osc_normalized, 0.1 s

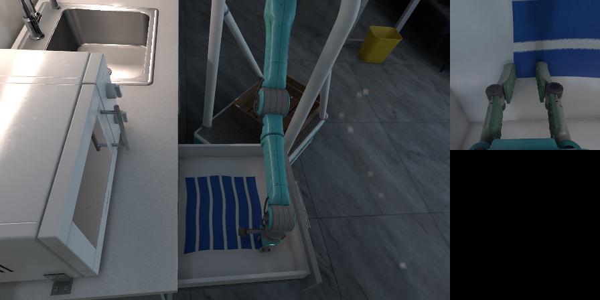R 847 462 638, 0 0 -100, -72 -69 0, 27. Camera 1255 478 1629, -51 -31 -80, -63 77 11

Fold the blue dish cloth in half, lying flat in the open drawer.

[-0.008, -0.008, 0.000, -0.003, 0.005, 0.000, 0.64]
